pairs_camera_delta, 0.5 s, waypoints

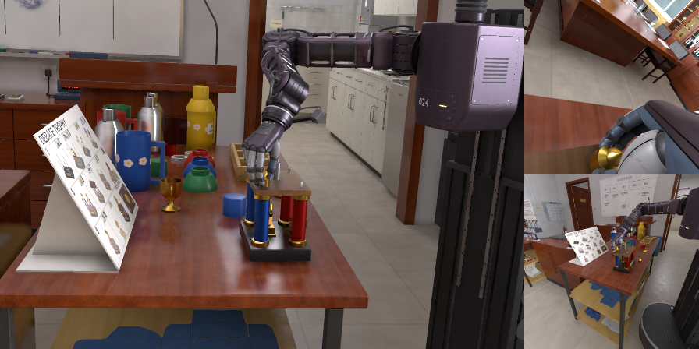R 3 9 1298, -5 97 23, -60 16 -78, 17, tips 12 23 104, 20 53 105, 6 54 106, -8 36 47, -18 35 43. Base. Camera 1245, 5 -97 -23

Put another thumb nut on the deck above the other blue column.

position x=-1 y=+1 z=+1 rotation rx=-1.0 ry=+19.3 rz=+5.1 grip=+11 thumb thumb_x=-1 thumb_y=-6 thumb_z=+0 index index_x=+0 index_y=+6 index_z=+0 middle middle_x=+0 middle_y=+7 middle_z=+0 ring ring_x=+0 ring_y=-1 ring_z=+1 little little_x=+0 little_y=+0 little_z=+1 | base forward=+0 left=+0 turn_left=+0.0
